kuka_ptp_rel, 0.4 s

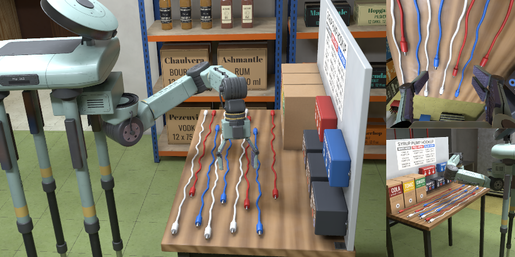R joints -43 105 71 115 -113 -88 6, 618 -176 115, 2 -21 -98, 99 12 0, 93. Torso joints 608. Base. Camera 581 -1541 889, -6 90 -42, 100 5 -5

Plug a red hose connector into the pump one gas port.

PTP_REL {A1 5.20, A2 -3.31, A3 5.64, A4 -13.68, A5 3.99, A6 -0.99, A7 17.95}
GRIP(34.3)
